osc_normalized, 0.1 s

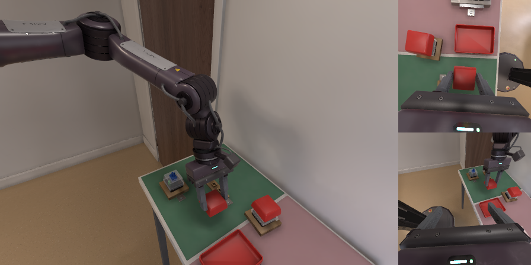R 359 -140 220, 12 75 -65, 99 -7 10, 110. L 543 51 87, 5 -31 -95, -99 -16 0, 55. Camera 373 -240 529, 32 76 -56, 93 -37 2

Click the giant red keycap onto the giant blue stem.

[0.000, 0.000, 0.000, 0.000, 0.000, 0.000, -1.00, -0.063, 0.129, 0.022, 0.000, 0.000, 0.000, 0.16]
